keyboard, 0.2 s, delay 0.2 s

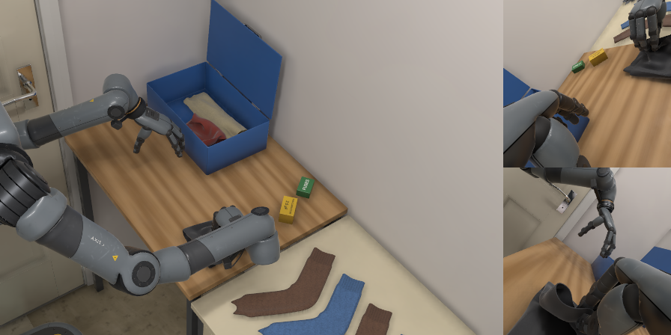R 7 1387 1159, -25 88 40, -47 -47 75, 0, tips 15 36 123, 24 49 125, 6 50 125, -13 47 121. L -170 1320 1385, -1 100 -1, -100 -1 -5, 96, tips 17 13 121, 29 -106 123, 6 -107 125, -18 -107 121. Base. Camera 2242, 5 70 71, 100 -7 0

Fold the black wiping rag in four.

-
